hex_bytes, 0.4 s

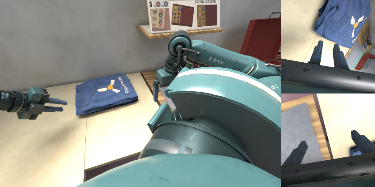R 116 323 345, 1 100 0, -95 1 -30, 106. L -342 368 327, 43 73 52, 56 -67 48, 25. Base. Head -56 42. Camera 1278, 0 67 74, 100 0 0

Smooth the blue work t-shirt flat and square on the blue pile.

80080080080080080009284181F9A763487E61DC58800800800800800
